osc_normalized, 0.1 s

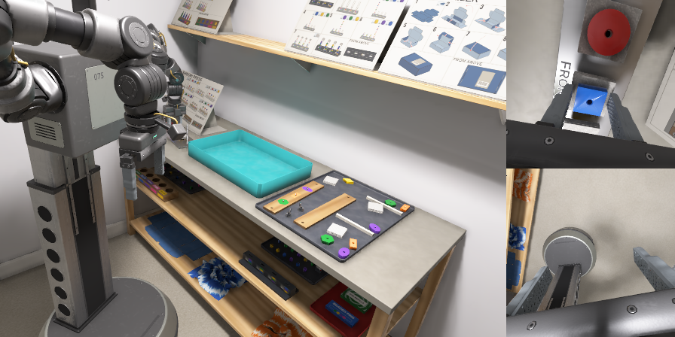R 420 -260 349, 0 0 -100, 13 -99 0, 110. L -136 731 50, 0 0 -100, 57 82 0, 47. Base. Camera 849 -821 733, -29 85 -44, 93 36 9

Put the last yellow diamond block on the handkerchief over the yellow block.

[0.000, 0.000, 0.000, 0.000, 0.000, 0.000, -1.00, 0.000, 0.001, 0.048, 0.000, 0.000, 0.000, 0.15, 0.000, 0.000, 0.000]
